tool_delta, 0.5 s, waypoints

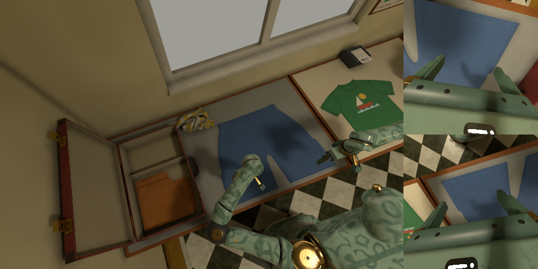R 537 916 271, 0 100 0, -95 0 -31, 110. L 149 994 207, 0 100 0, -95 0 -31, 110. Base. Camera 1110, -7 91 41, 100 7 0

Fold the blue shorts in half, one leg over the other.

R500501500500500500500 L500501500500500500500 B490552454
